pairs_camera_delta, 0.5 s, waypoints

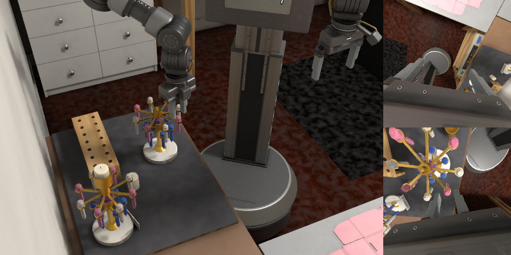R -43 -50 1386, 0 74 67, 74 -46 50, 32. L 383 -159 1178, 0 74 67, -88 32 -34, 110. Base. Camera 1116, 0 -74 -67

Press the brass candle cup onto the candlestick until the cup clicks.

R: position x=-70 y=-55 z=+31 rotation rx=-0.4 ry=+4.6 rz=+4.2 grip=+39 | L: position x=-1 y=-1 z=+0 rotation rx=-0.1 ry=+0.1 rz=-0.2 | base forward=+0 left=+0 turn_left=+0.0
